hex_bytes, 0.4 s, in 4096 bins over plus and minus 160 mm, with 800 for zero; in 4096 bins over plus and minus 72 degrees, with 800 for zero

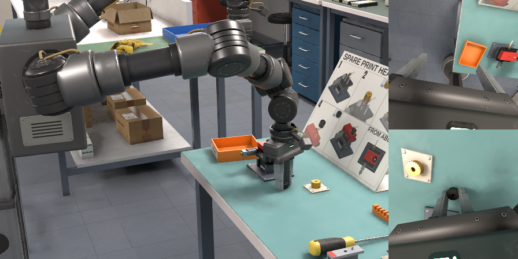R 199 696 1530, 0 100 0, -71 0 -70, 24. L 117 452 1907, 0 100 0, 21 0 -98, 110. Camera 712, -2 33 94, 100 5 0

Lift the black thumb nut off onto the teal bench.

8007FB8058008008009DA800800800800800800000
